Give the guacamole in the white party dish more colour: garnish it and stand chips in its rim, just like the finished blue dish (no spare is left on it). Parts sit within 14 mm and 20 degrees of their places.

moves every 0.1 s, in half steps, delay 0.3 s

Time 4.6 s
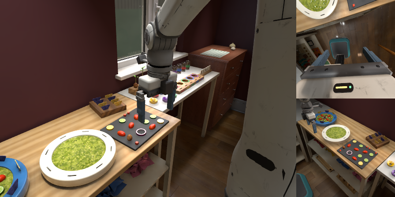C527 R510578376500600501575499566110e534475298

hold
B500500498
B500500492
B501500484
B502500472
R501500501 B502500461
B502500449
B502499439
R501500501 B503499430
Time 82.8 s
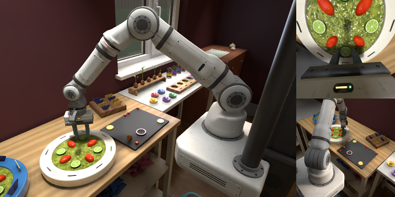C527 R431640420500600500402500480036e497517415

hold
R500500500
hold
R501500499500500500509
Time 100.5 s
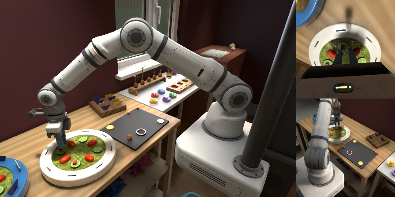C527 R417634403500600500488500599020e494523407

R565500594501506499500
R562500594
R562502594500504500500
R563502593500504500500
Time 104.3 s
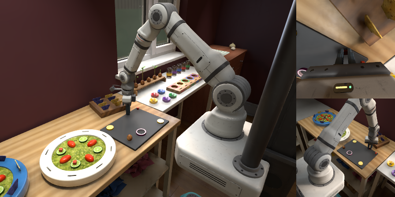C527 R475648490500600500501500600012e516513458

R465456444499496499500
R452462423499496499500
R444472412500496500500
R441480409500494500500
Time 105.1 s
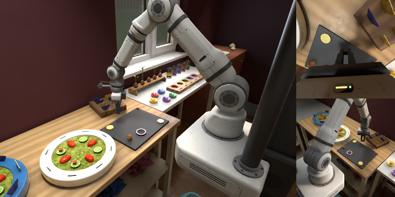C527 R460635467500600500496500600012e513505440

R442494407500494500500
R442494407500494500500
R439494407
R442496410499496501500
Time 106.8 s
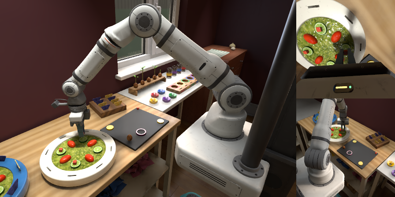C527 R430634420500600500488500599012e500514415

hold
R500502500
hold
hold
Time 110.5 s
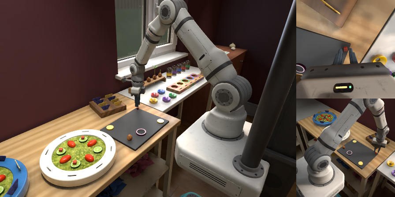C527 R488642504500600499522501597020e526509465

R500510500
R501520499501498501500
R501526499
R501524499500498500500
R500518500
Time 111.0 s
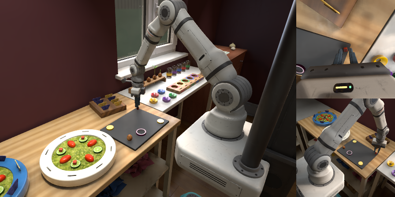C527 R487644505500600500522500598020e526510466

R500510500
R500504500
hold
hold
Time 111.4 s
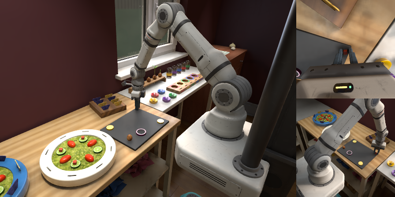C527 R487648504500600500521500598020e524513467

hold
R501500499500500500491
hold
hold
hold
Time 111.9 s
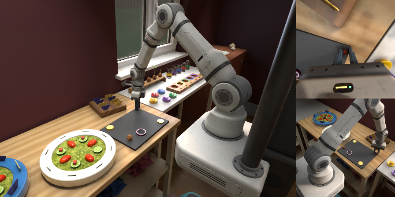C527 R488648504500600500521500598018e524513467

R500494500
R499482499
R497468492500498500500
R493454479500496500500
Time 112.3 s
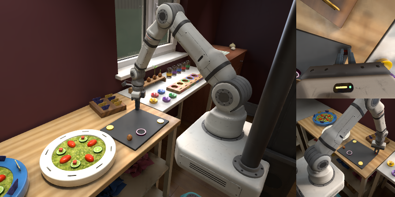C527 R488648504500600500521500598012e524513467

R484450456500494500500
R474452427500492500500
R466464406500490500500
R463476397500490500500
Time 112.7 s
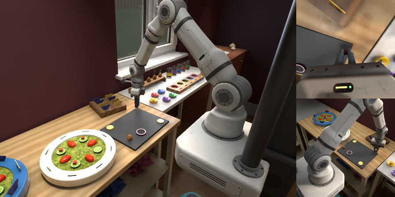C527 R486640500500600500518500598012e526507462

R462486396500490500500
R462492396499490499500
R462494396499490499500
R462496396500490500500
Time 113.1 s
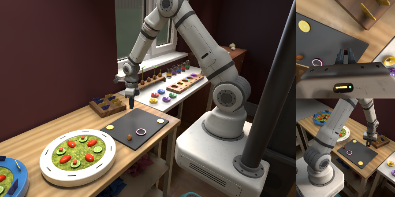C527 R478634479500600501511499599012e523500448

R463496394499492501500
R463496394499492501500
R462496396500490500500
R460496394500490500500
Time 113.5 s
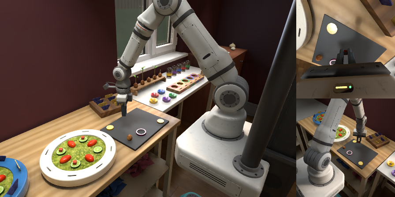C527 R470633457500600501505499600012e519499436

R460498394497490500500
R462498396497490500500
R462498396500490500500
R463500394500490500500
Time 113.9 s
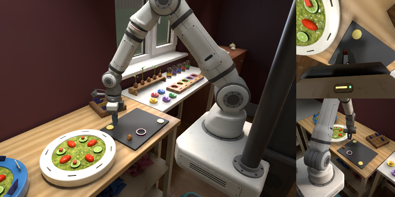C527 R462633435500600500498500600012e515499424

R465502404499492501500
R471504418499494501500
R478506439500494500500
R485510461
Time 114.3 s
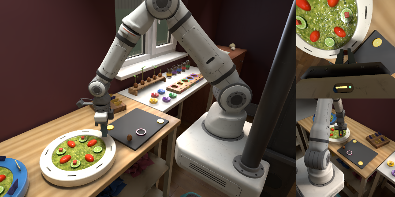C527 R454633414500600501491499600012e511501412

R491510480
hold
R500502497499498501500
R500500500
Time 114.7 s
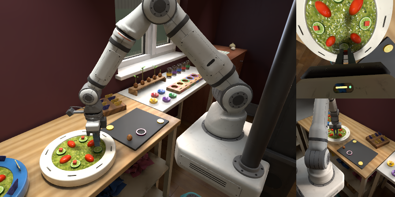C527 R451634404500600501488499599012e509503407

hold
hold
hold
R500512500
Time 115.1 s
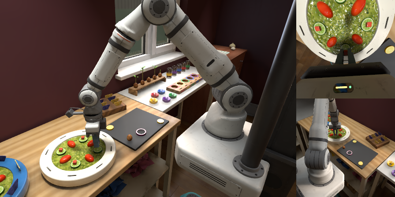C527 R451635404500600500487500599012e508503406

R501524499
R501526499
R500516500
R500506500
hold
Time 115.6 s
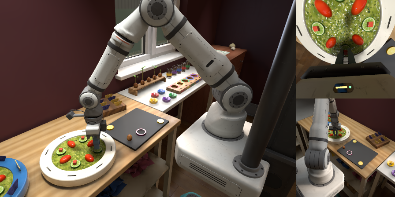C527 R451638404500600500487500599012e506506406

hold
R500500500500500500522
hold
hold
hold
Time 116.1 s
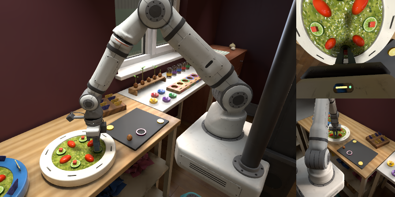C527 R451639404500600500487500599012e506506406

hold
hold
R500492500
R500480500
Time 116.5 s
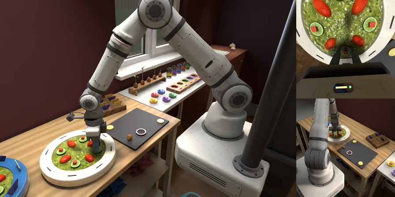C527 R451639404500600500487500599034e506506406

R509472506
R523472517500502500500
R540478533
R559488549500504500500
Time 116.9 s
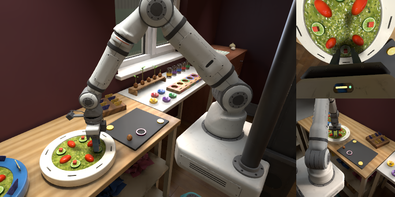C527 R451637404500600500487500599034e507505406

R569496558
R573500560500504500500
R573504560
R571508558501504499500
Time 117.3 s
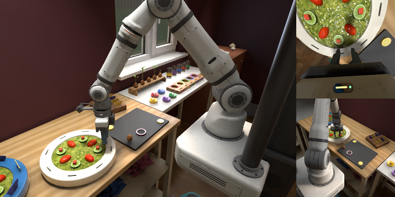C527 R462633413499600500490500599034e514498412

R564510554
R556512546500502500500
R540514533500502500500
R524516521
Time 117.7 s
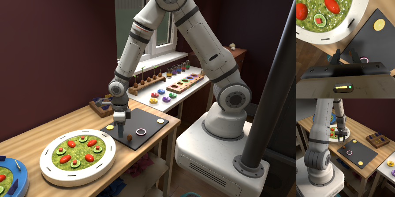C527 R475635424500600500492500600034e519495417

R511514508
hold
hold
R500500500
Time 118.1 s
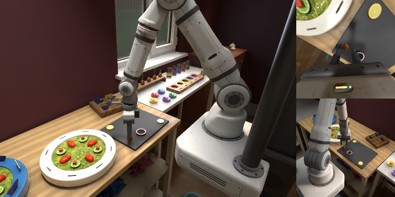C527 R483638430500600500493500600034e520494423

hold
R499504499
R496510496
R494520494
R496530496
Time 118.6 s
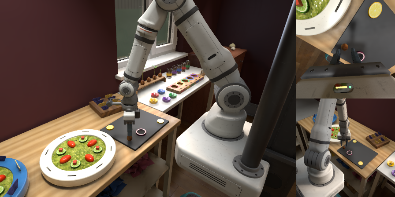C527 R483638431500600500493500600034e520495423

R499534499
R500528500
R500518500
R501512501
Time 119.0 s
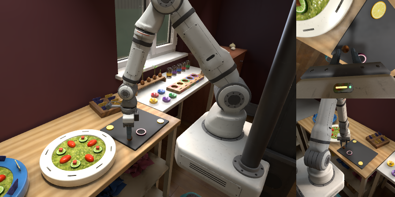C527 R482643430500600500493500600034e515499423

hold
R500502500
hold
hold
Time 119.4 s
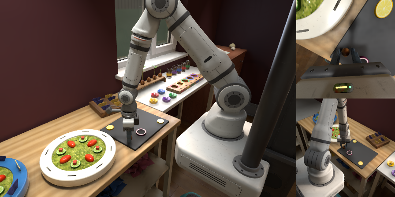C527 R482647430500600500493500600034e513501423

hold
R500500500500500500489
hold
hold
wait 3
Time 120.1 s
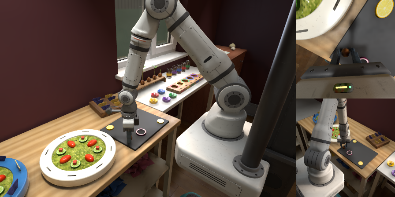C527 R482647430500600500493500600027e512501424

R500494500
R500484500
R494468497
R484454490
R463448478
